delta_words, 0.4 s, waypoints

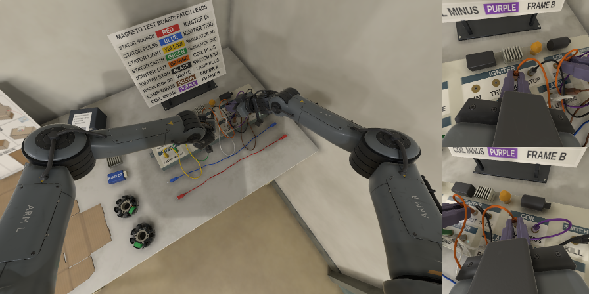R 40 664 491, -61 67 42, 56 0 83, 11. L -77 664 423, -7 67 74, 100 0 10, 11. Base. Head -3 66. Camera 737, 0 92 40, 100 0 0

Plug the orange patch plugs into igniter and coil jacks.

R right 9 down 28 near 13 tipnear 3 tipright 2 close 11 L left 1 down 20 near 12 tipnear 2 cw 1 close 11 B500500500 E499500
